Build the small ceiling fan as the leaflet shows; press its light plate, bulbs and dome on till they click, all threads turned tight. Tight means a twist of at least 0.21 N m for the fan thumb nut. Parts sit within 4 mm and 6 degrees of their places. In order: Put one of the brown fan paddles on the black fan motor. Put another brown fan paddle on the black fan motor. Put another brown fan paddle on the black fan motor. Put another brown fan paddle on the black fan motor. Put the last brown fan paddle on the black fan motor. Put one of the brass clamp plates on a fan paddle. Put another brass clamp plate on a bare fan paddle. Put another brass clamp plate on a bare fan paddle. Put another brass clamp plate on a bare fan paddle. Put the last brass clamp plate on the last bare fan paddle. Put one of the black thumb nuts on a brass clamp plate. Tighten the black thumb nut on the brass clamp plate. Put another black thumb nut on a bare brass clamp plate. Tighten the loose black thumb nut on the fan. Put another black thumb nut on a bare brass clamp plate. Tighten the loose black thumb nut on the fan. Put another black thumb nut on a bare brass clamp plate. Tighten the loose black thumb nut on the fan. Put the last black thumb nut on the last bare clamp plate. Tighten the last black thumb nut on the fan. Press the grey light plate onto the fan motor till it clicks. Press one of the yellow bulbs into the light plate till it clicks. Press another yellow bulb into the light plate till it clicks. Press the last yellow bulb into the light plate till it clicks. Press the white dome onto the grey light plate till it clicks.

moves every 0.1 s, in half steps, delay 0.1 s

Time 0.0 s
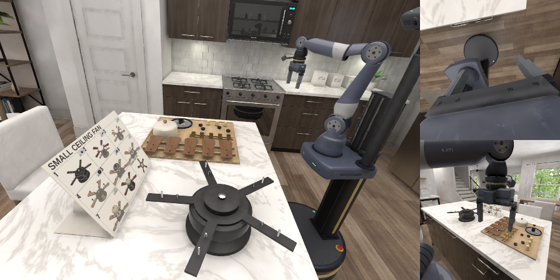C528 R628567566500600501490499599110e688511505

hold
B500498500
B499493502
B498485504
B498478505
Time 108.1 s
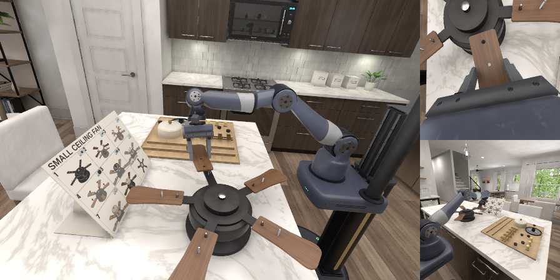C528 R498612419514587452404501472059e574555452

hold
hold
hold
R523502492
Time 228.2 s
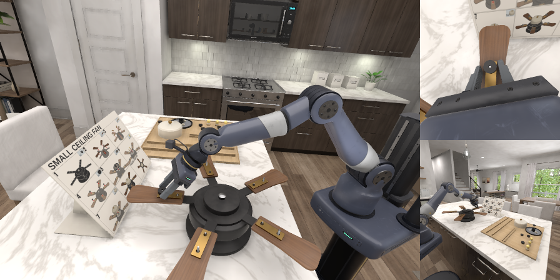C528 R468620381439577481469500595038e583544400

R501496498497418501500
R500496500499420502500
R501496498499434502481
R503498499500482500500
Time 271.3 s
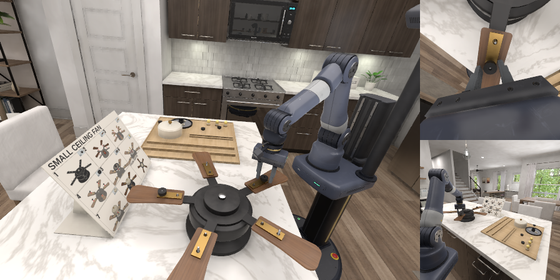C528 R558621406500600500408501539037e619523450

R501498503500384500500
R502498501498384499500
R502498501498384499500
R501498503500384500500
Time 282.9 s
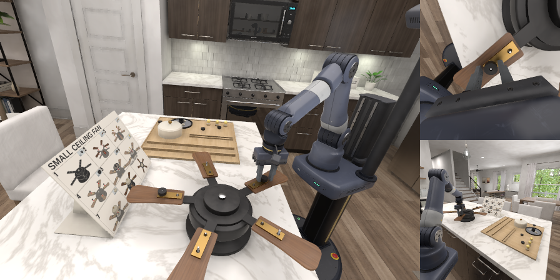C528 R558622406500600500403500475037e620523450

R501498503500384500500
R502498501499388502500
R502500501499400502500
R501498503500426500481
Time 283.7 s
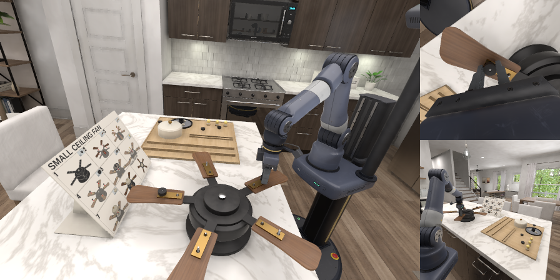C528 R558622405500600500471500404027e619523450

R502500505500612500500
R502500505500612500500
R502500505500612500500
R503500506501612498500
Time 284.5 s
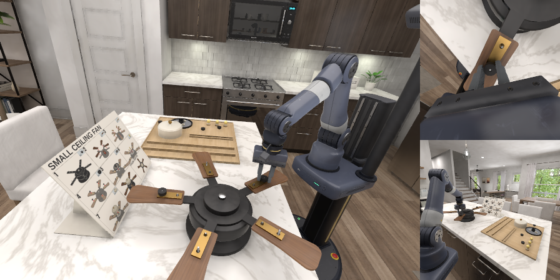C528 R557622405499600499406500534027e619523450

R506500506501612498500
R506500506501612498500
R506500506502612496500
R507500504502610496500
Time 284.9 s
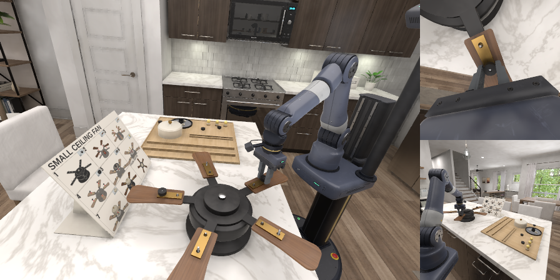C528 R557622405499600499462500592027e619523450

R507500504501596498500
R507500504501578498500
R507500504501544498500
R508500502501516498500
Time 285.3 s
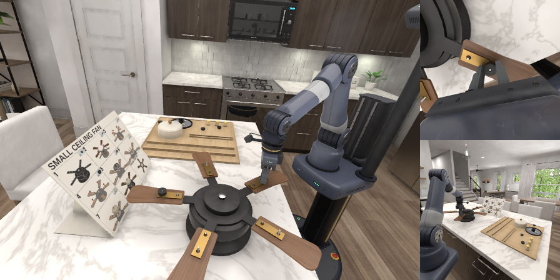C528 R557622406499600500530501595027e619523450

hold
hold
R508500502501532498500
R508500502501562498500
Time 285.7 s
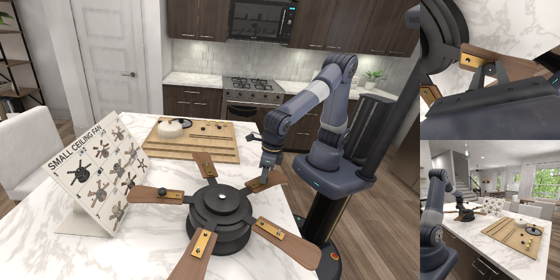C528 R557622406499600500537501593027e619523450

R508500502501574498500
R506500501501572498500
R506500501501546498500
hold
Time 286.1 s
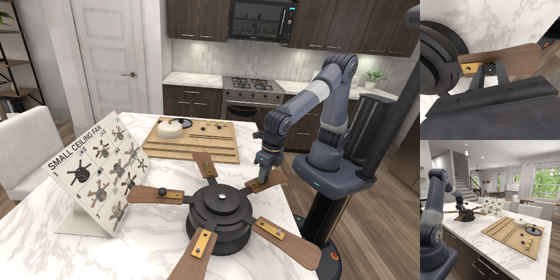C528 R557622406499600500576501565027e619523450

hold
hold
R506500501499504497511
hold
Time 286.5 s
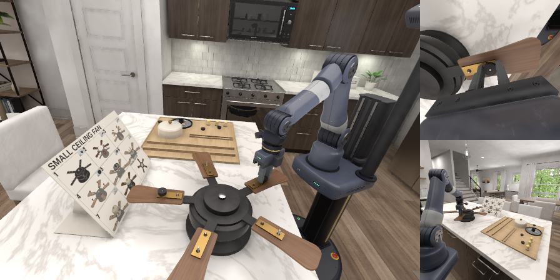C528 R557622406499600500580501560027e619523450

hold
R502498501500500500500
R502488501
R502468501
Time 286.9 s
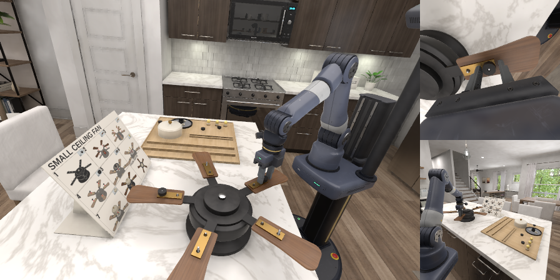C528 R558622406500600500580500559038e619523450

R497456519500500500508
R491458550500496500500
R484472583500490500500
R478492611500488500500
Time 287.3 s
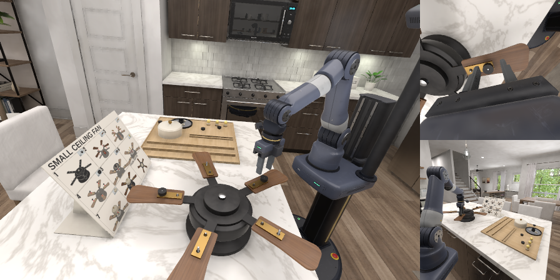C528 R557614412500600500579500561046e622521453

R475508628500486500500
R475514632500486500500
R476516631500486500500
R475518628500486500500
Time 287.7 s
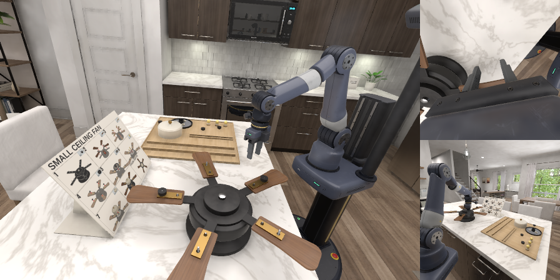C528 R552615440500600499573500569046e623518464

R473520631500486500500
R473518629502486501500
R473518629502486501500
R473518629502486501500
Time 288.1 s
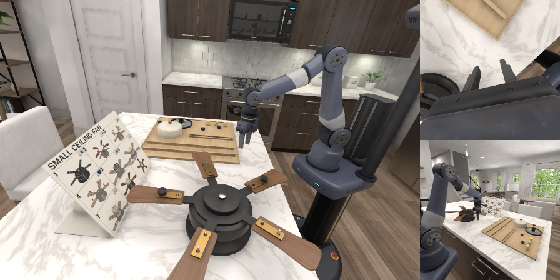C528 R547619468500600499565501576046e621518473

R473518629502486501500
R473518629502486501500
R473518629500486500500
R473518629500486500500
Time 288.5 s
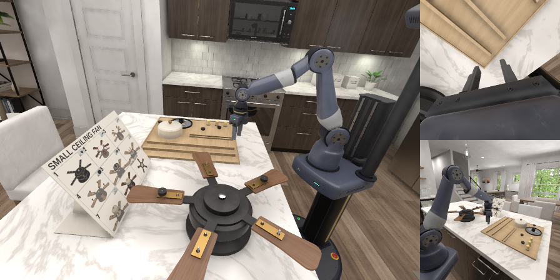C528 R541623496500600499556501583046e615521483

R472518630502486501500
R473518629502486501500
R473518627502486501500
R473518629502486501500
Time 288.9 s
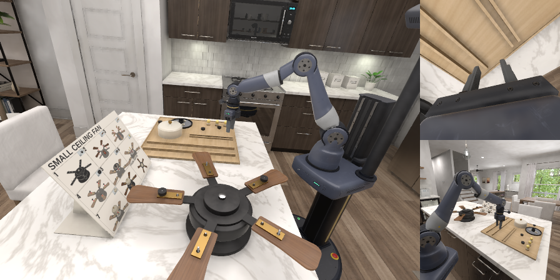C528 R536627525500600499547501588046e607528495

R473518629502486501500
R473518627502486501500
R474520625500486500500
R474526622500486500500
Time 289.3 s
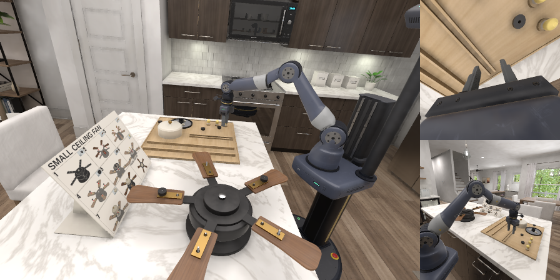C528 R531632553500600499537500593046e599539510

R478534607502488501500
R483542580502492501500
R489544553502494501500
R494542528
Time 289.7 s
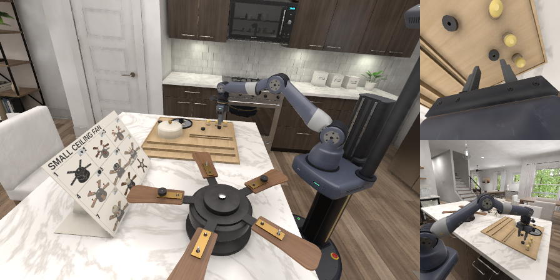C528 R527640574501600499530501595046e593557524

R497526510
R500510500
hold
hold
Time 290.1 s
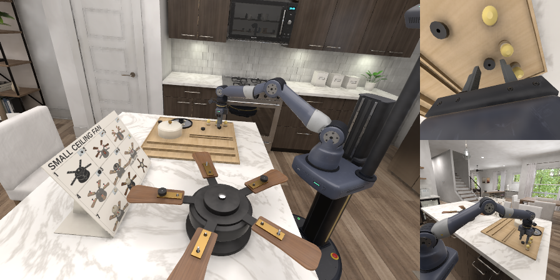C528 R526645577500600500529500596046e591563527

hold
hold
R502498496
R501498494
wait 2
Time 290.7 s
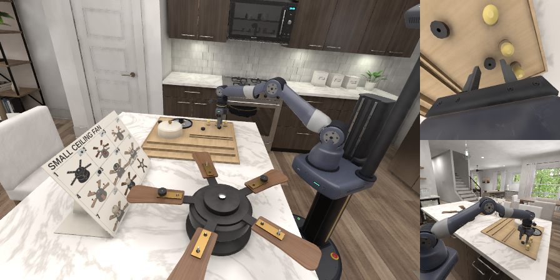C528 R526645576500600500529500596046e591563527

hold
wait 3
R503502499500516500500
R503504499500532500500
R503506499500538500500
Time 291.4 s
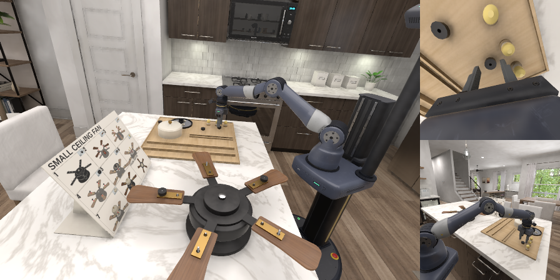C528 R526645576500600500533500594046e591563527

R502506501500538500500
R502508501500530500500
R503508499502520501500
R501508498502510501500
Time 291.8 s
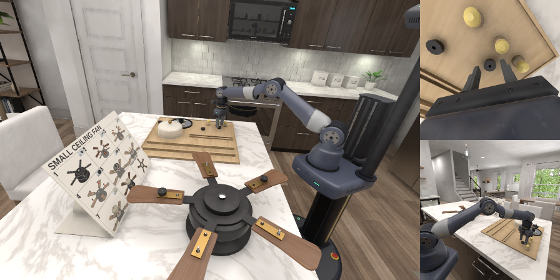C528 R526647576500600500557500582046e591564527

R501508498499504502500
R501508498
R503504499500500500500
R503502499
